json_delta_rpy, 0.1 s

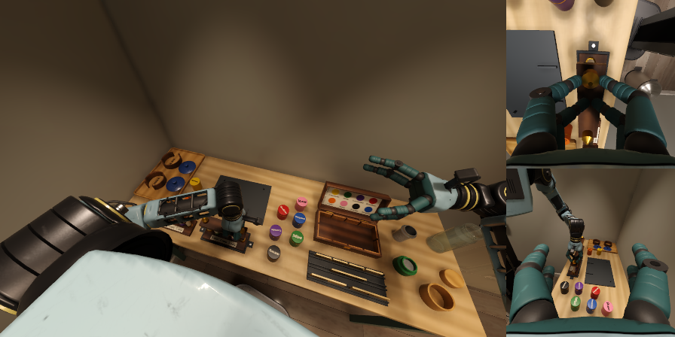R 446 -112 410, -26 96 -12, 95 28 15, 112, tips 19 -66 131, 19 66 131, -19 66 131, -19 -66 131. L 289 197 129, 0 0 -100, -97 -23 0, 20, tips 19 18 131, 19 -18 131, -19 -9 128, -19 9 128. Base. Camera 120 37 747, 56 30 -78, 47 -88 0

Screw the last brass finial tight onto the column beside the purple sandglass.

{"left": {"position": {"x": 3.7, "y": -1.1, "z": -0.1}, "rotation": {"roll": 0.0, "pitch": -0.2, "yaw": -12.0}, "grip": 0.05, "thumb": {"thumb_x": 0.0, "thumb_y": -1.1, "thumb_z": -0.1}, "index": {"index_x": 0.0, "index_y": 2.5, "index_z": -1.0}, "middle": {"middle_x": 0.0, "middle_y": 1.5, "middle_z": -0.1}, "ring": {"ring_x": 0.0, "ring_y": -2.0, "ring_z": -0.7}}}
